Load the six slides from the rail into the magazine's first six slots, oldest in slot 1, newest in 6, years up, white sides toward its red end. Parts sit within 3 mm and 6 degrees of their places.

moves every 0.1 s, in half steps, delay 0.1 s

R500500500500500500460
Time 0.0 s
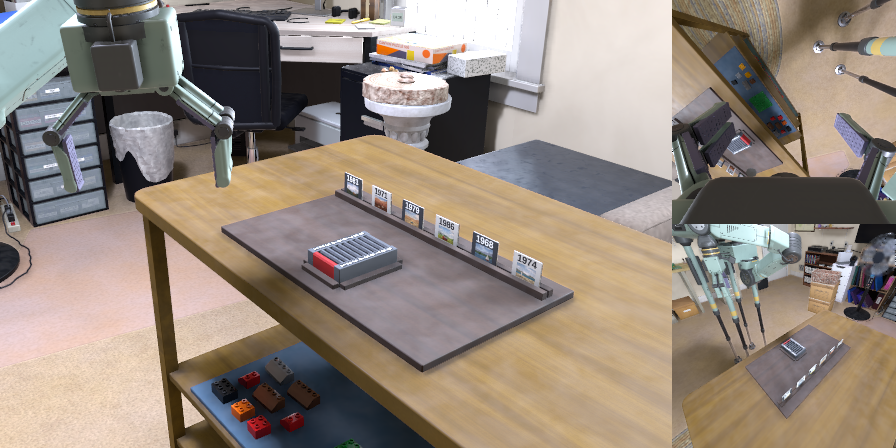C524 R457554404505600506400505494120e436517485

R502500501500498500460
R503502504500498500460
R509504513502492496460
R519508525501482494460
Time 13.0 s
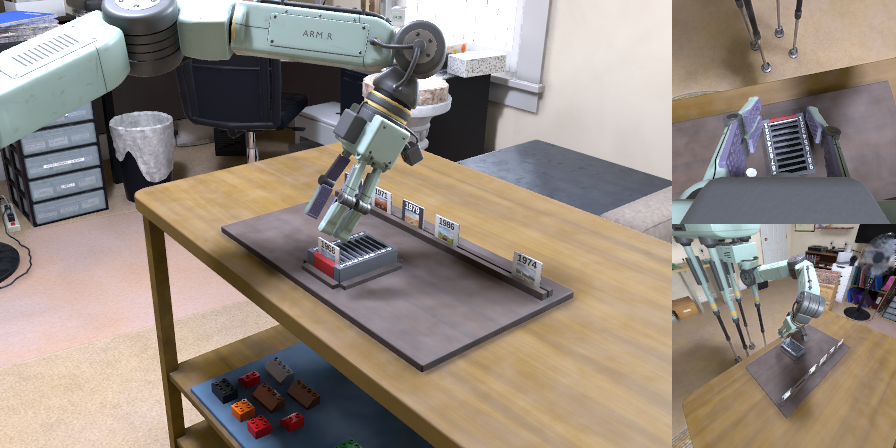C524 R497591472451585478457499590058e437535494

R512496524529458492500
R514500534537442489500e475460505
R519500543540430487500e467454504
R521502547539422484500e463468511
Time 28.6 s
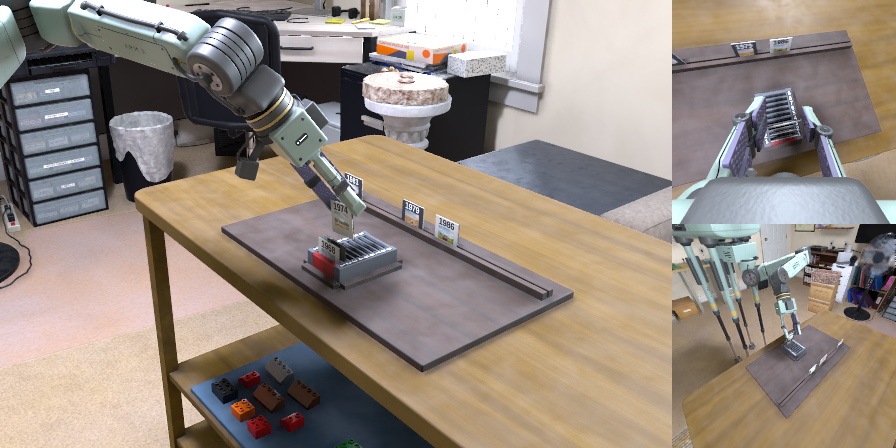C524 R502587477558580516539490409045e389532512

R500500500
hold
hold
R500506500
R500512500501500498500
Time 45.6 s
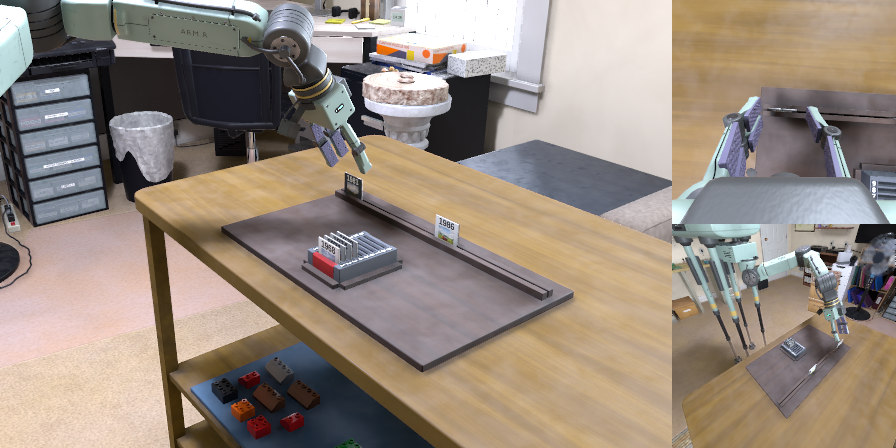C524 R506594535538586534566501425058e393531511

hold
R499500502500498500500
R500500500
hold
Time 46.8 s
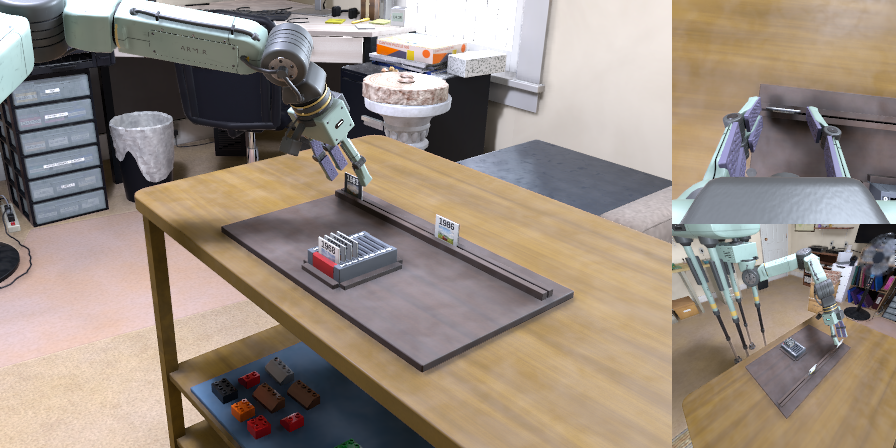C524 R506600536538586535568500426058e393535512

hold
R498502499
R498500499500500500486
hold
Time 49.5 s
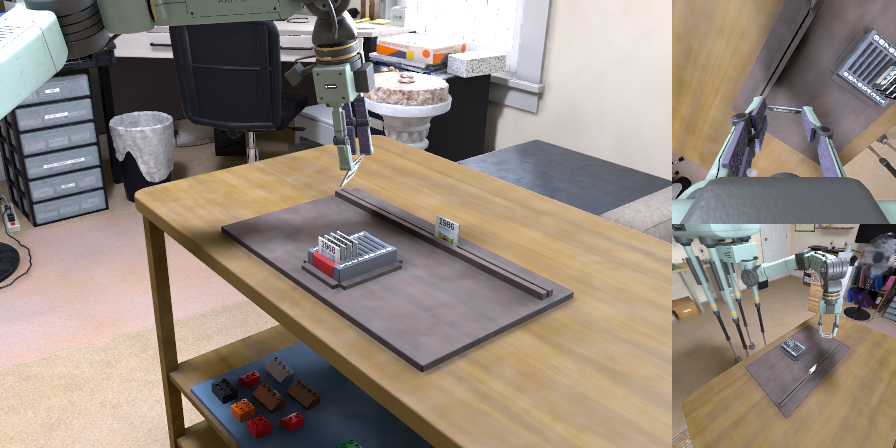C524 R507585516513599505457511410046e409533508

R500502446482588518500e547510483
R501500445478590513500e545512482
R501498445475590510500e549520482
R503500445472588506500e547524481
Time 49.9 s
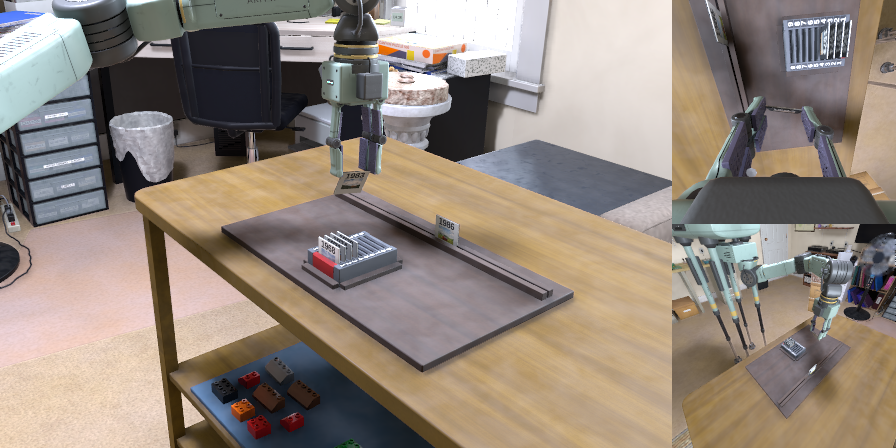C524 R507585504497599488410492456046e419536505

R503502445469586504500e552522477
R502502447464586500500e547508474
R501502449462582496500e539498472
R500504455463574493500e535500475
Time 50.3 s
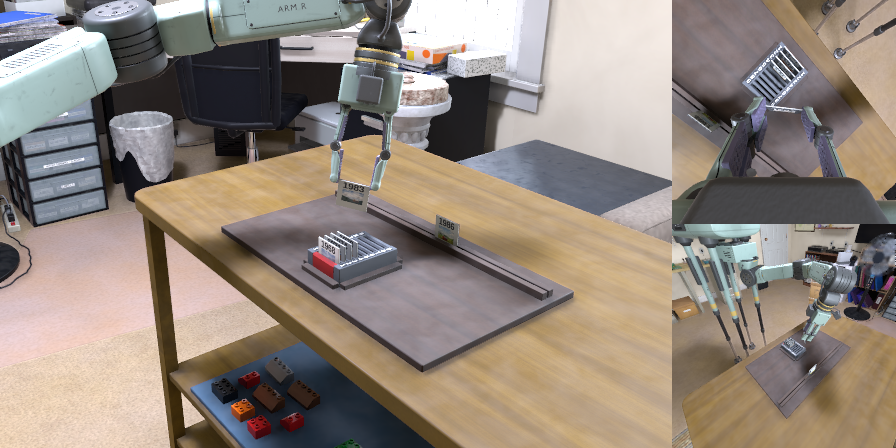C524 R507585492481594472404488524046e430540500

R501508462466564492500e531506478
R501510471472548493500e529508483
R501510480478534495500e518512487
R499508488487520496500
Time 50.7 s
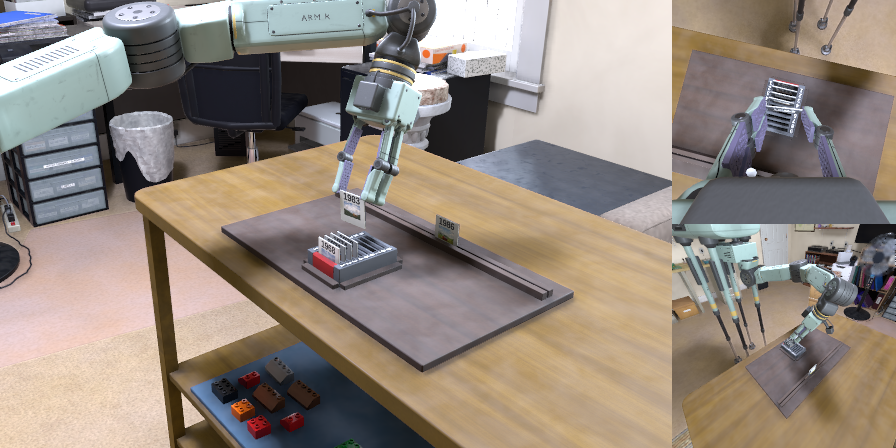C524 R508587483470587461426505567046e437541496

R500504496495510497500
hold
R501500498
hold
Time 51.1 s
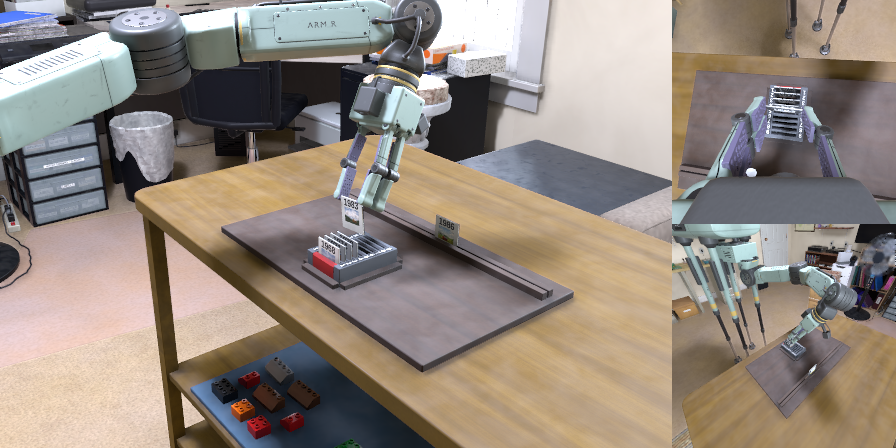C524 R508588482467585458433510574046e438542495

hold
R500506500
R500512500497500501500
R500518500
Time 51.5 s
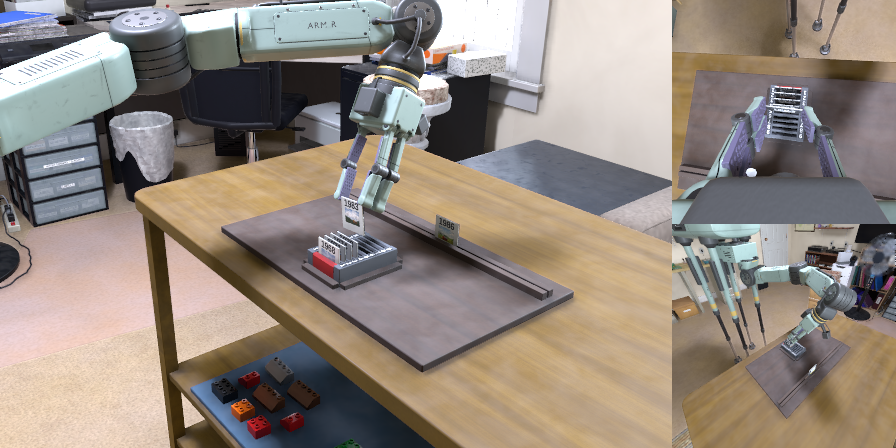C524 R508588481467585458433510573046e439543495

R500522500
R500520500
R500516500
R499514502
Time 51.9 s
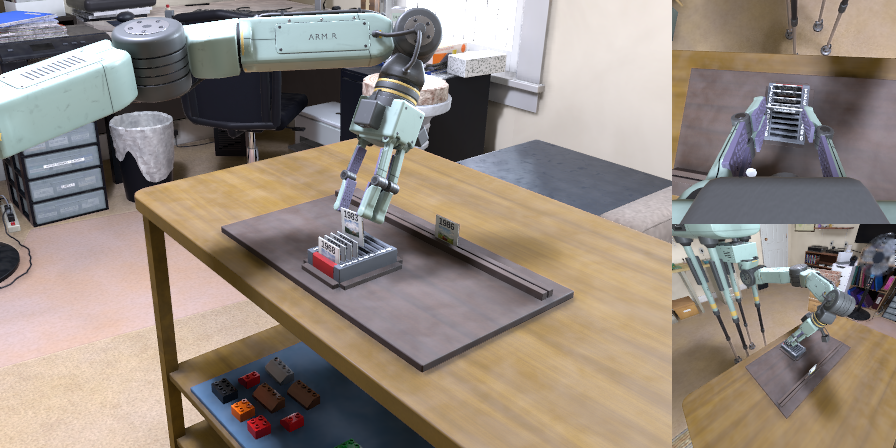C524 R508593481467584457433511573046e438546495

R498510504
R499508502
R499510502
R501512498505500503500
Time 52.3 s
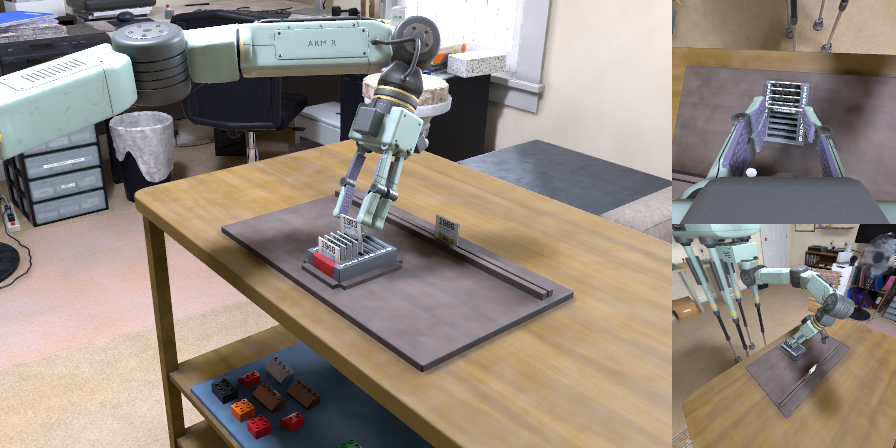C524 R507595482467584457433511573046e438547496

R504512496510500507500
R505514494510500507500
R504516496510500507500
R502516496
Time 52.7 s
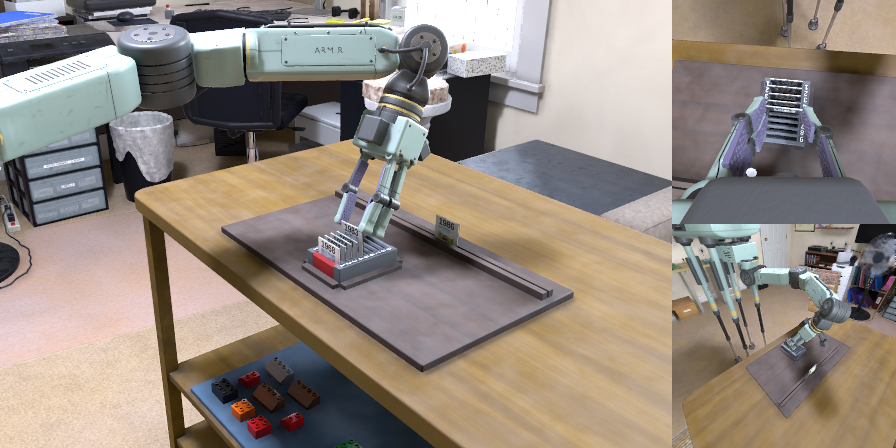C524 R508598481464585462433504574046e441547494

R501514498504500502500e504494496
R500510500e498494499
hold
hold
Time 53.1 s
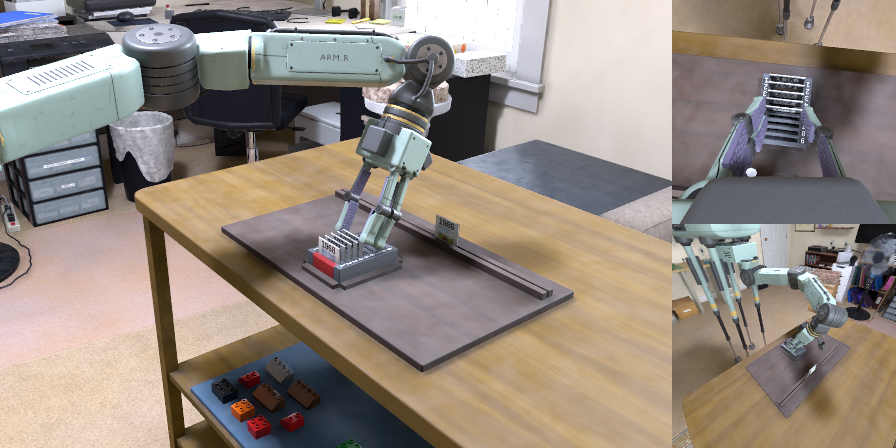C524 R508601481462585465433500574046e442547493

R500502500500500500512
hold
hold
hold
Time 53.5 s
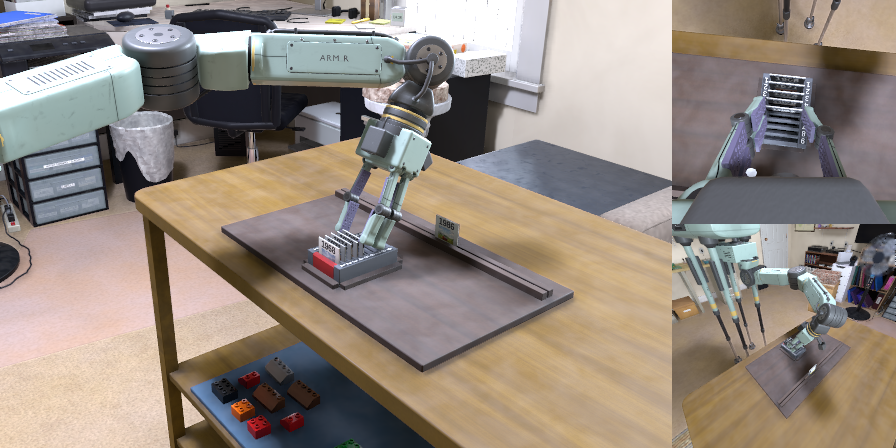C524 R508601481462586465433500574049e442547493

hold
hold
hold
hold
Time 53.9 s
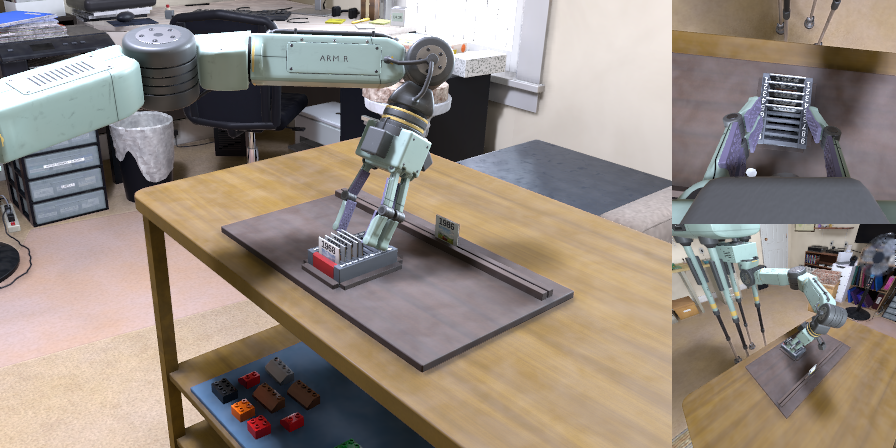C524 R508601481462586465433500574058e442547493

R500496500
R500490500
R500480500
R500468500
R500462500502498501500
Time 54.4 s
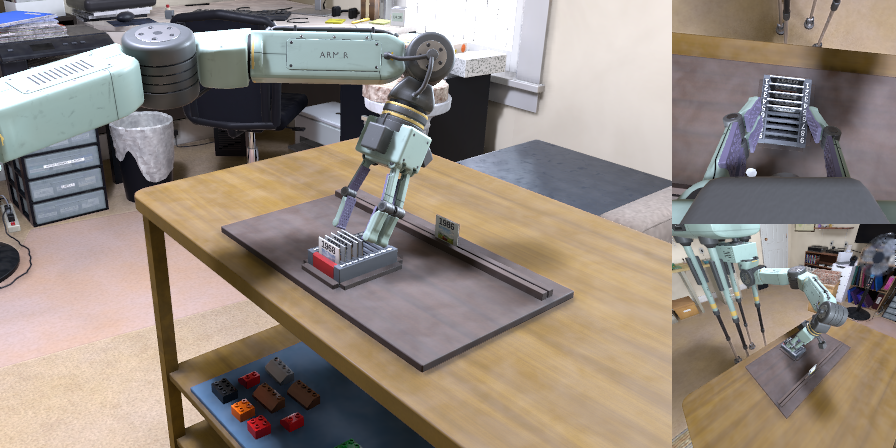C524 R508599481462586465433500574058e442546493

R502464501504494500500
R506472501509484500500
R512484504516472499500
R519496507525456499500e484472505
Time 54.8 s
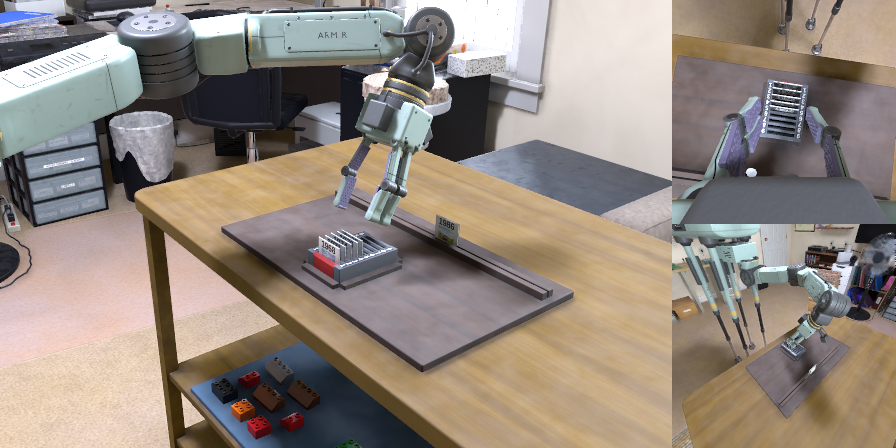C524 R509591481464587466428498570058e441542492

R524500510531442496500e479464510
R530500511534428495500e472464511
R534502513533420492500e473464509
R539502515532414489500e472462506
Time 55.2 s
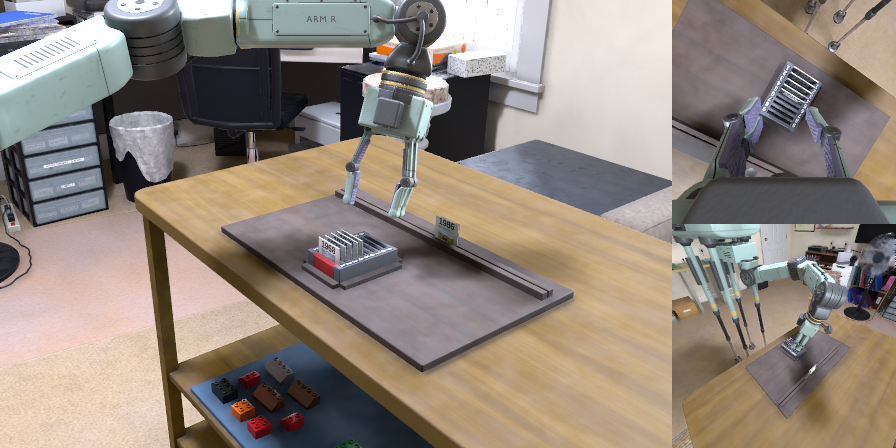C524 R514591483478594474406488533058e437536494

R538500514527414487500
R539500515522410482500e473484513
R539502515517410479500e473498518
R539502515510410476500e478500518
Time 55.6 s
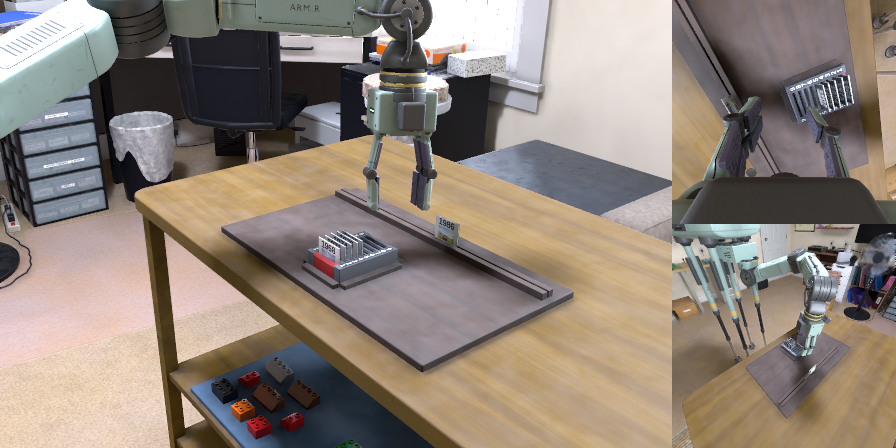C524 R523591486501599488406497466058e432530495

R538500513506412474500e479502516
R538498513501412471500e479504514
R538500514498414468500e481498511
R536502513493416465500e482506513
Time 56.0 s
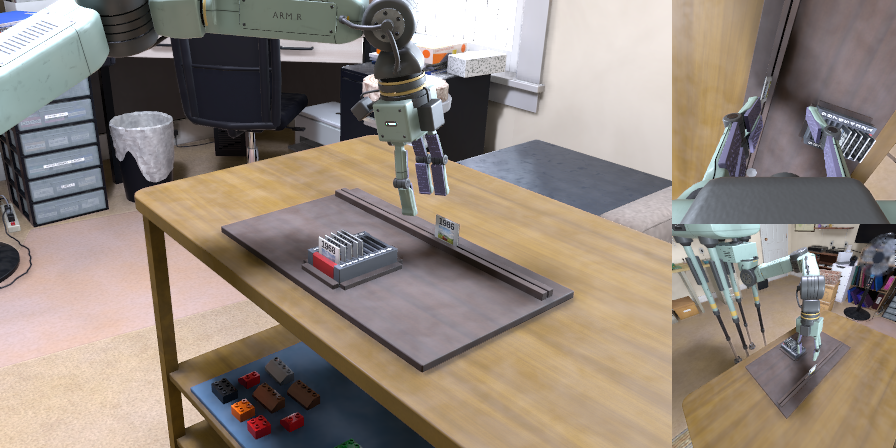C524 R531591489523597502449514415058e427530499

R534502513489420463500e485510512
R532506512485426463500e489504508
R529510510484436465500e491500504
R521512508486450470500e494500504
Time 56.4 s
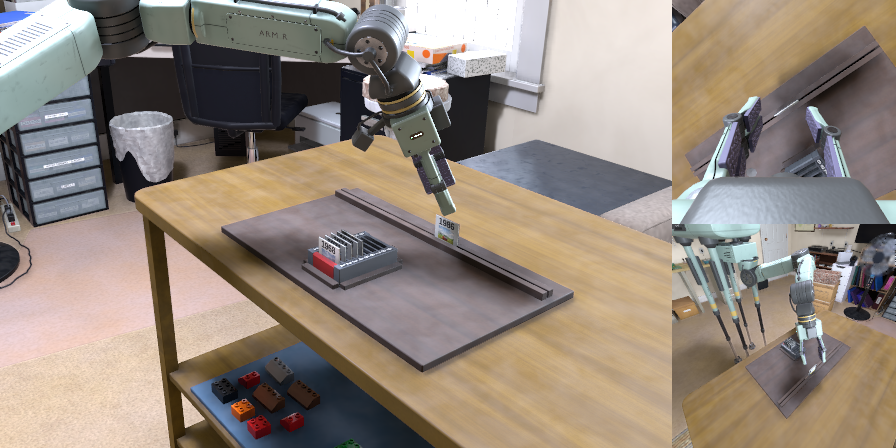C524 R539592492543589516511513401058e424531501

R513512504488464479500
R507508504493480487500
R504506502496490494500
R499502502499496497500
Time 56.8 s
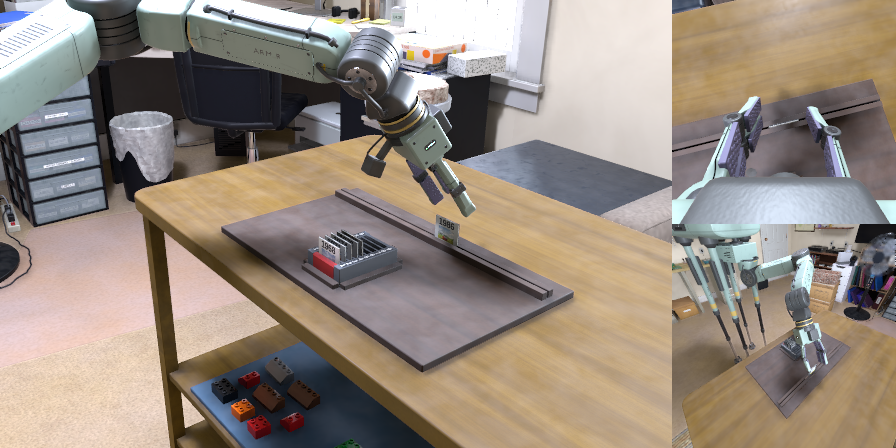C524 R542594493552582523539501408058e424532501

R500500500
hold
hold
R500506500
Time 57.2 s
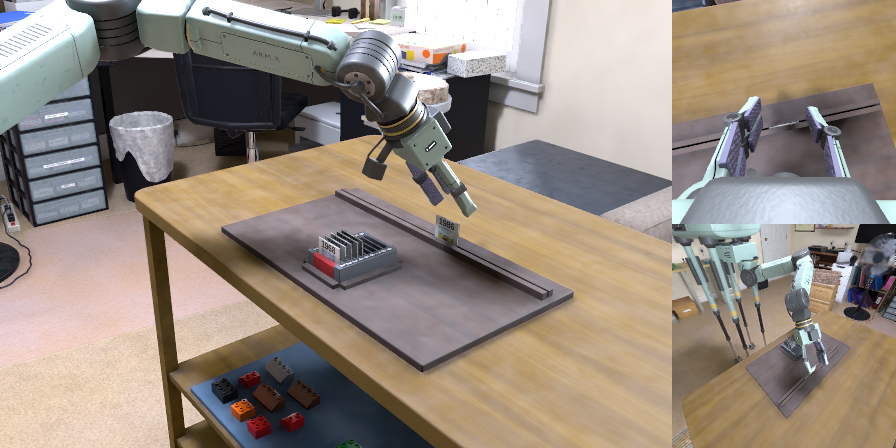C524 R542594493553582523541500409058e424532502

R498514499
R498522499
R500526500
R502524501
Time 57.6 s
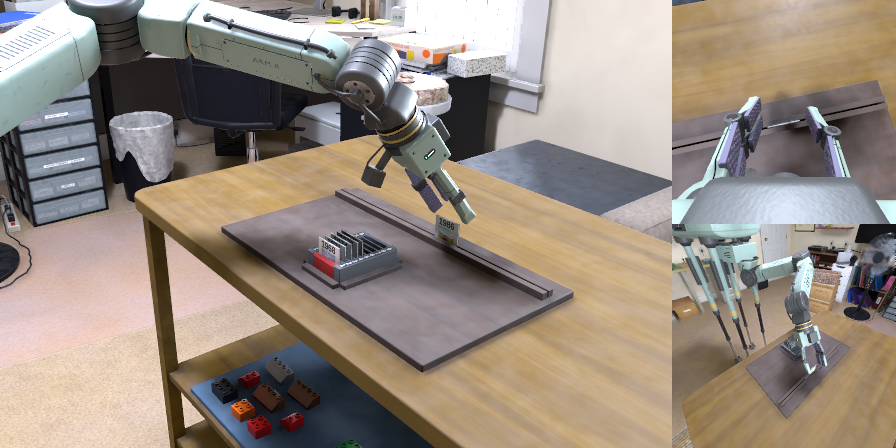C524 R542598493552582523541500409058e424533502

R500518500
R500512500
hold
hold
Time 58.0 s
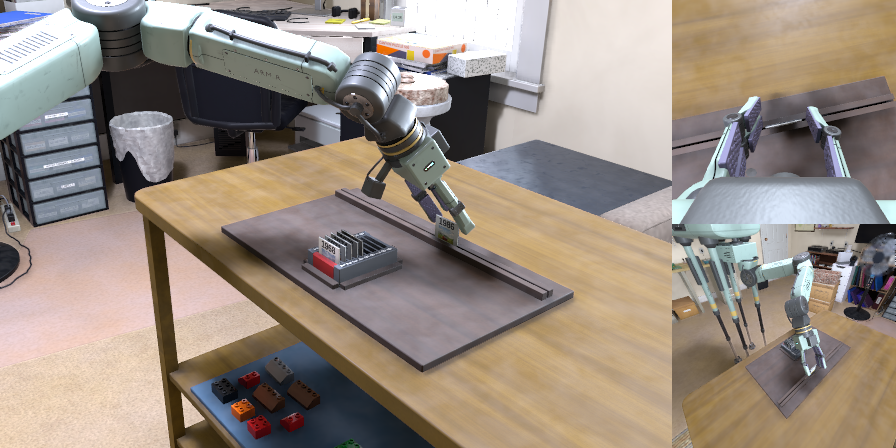C524 R542601493553582523541500409058e424536502

R499500502500500500485
hold
R500500500
hold
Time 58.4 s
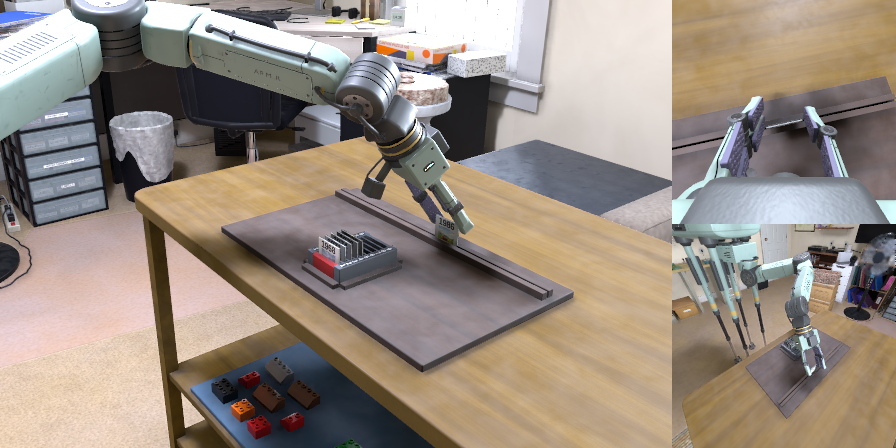C524 R542601494553582523541500409048e424536503

hold
hold
hold
hold
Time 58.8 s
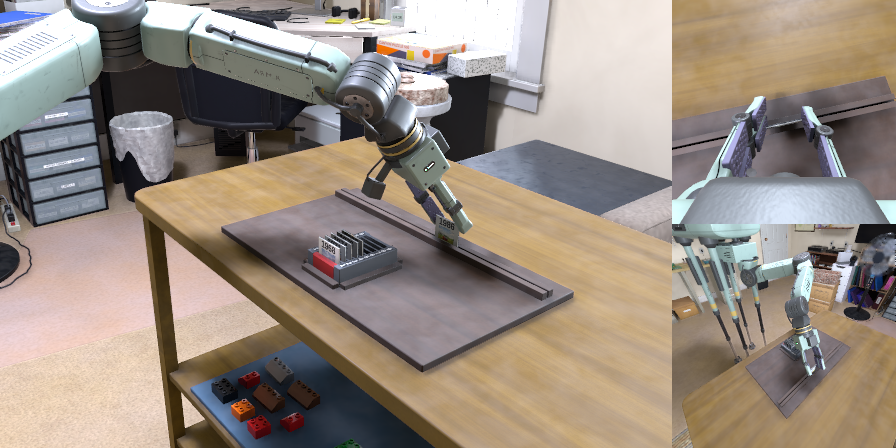C524 R542601493553582523541500409045e424536502

hold
hold
R500498500
R500492500e499488497
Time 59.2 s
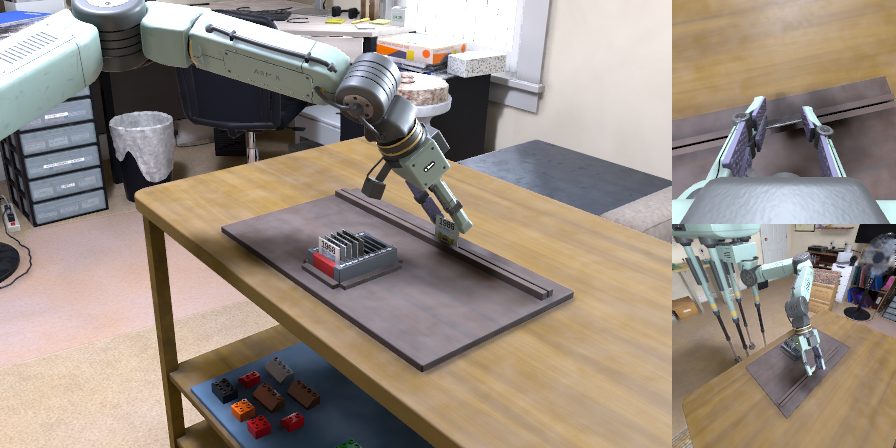C524 R542601493553582523541500409045e424536502

R500480500
R498468499
R494458499
R488452496
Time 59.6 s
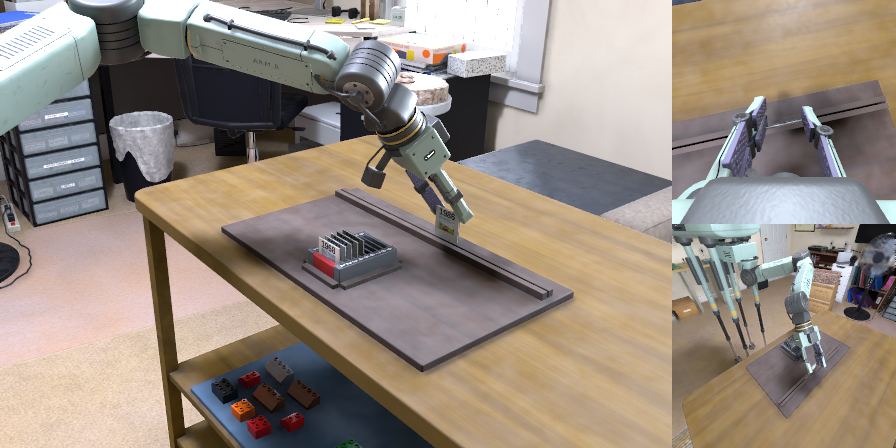C524 R542595493553582523541500409045e423532502

R471458487498500499500e471494512
R451464482496500498500e453502523
R430478478496500496500e436494526
R418490472494502495500e425502529
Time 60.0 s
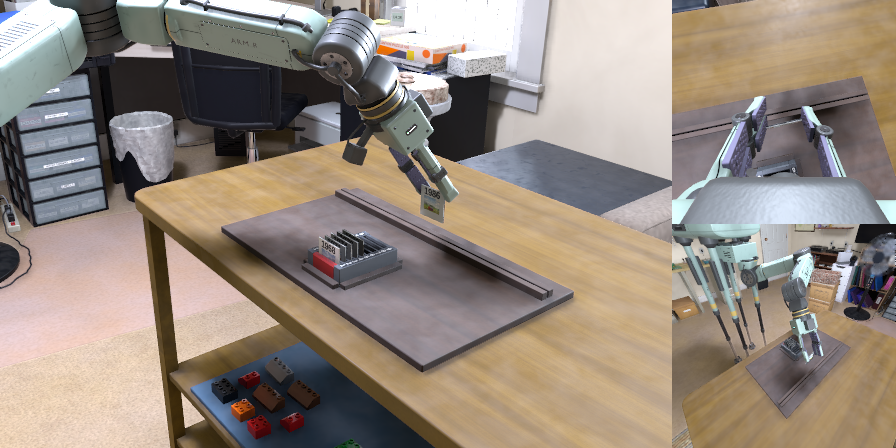C524 R534587490554581522541498409045e417531504

R412498469493502496500e423522533
R414504470493500496500
R428504475493500496500
R440504477494500499500
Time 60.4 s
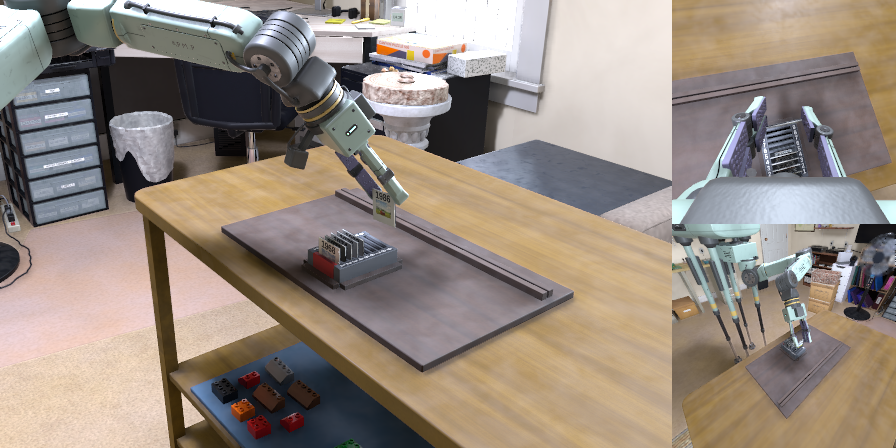C524 R515587484557580518540492409045e400533511

R462504486496500500500
R483504494
R494504499
R498502499
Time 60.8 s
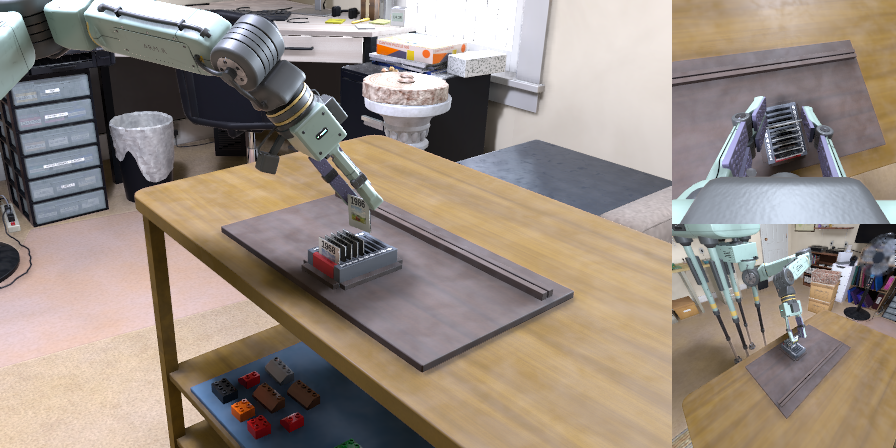C524 R508587481558580516540490409045e392534512

hold
hold
R500506500
R500512500501500498500
R500518500e500502500
